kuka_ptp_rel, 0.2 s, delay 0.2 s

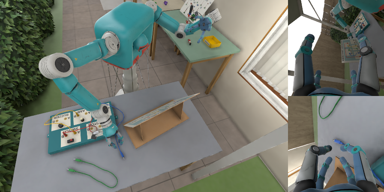R joints 40 114 -99 119 -16 -29 2, 293 -637 71, 59 -32 -74, -12 87 -47, 33, tips 0 -23 123, 23 0 123, 0 23 123, -23 0 123. L joints 55 25 -2 88 118 -88 22, 454 89 431, -28 -96 -7, -86 28 -42, 126, tips 0 73 123, 73 0 123, 0 -73 123, -73 0 123. Torso joints 439. Base. Camera 525 -816 880, -25 54 -80, 89 45 3

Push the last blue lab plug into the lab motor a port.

R: PTP_REL {A1 0.25, A2 -4.60, A3 0.76, A4 -5.54, A5 2.98, A6 0.53, A7 -1.07}
R: GRIP(32.9)
L: PTP_REL {A1 -0.02, A2 0.01, A3 0.02, A4 0.05, A5 0.01, A6 0.01, A7 0.02}
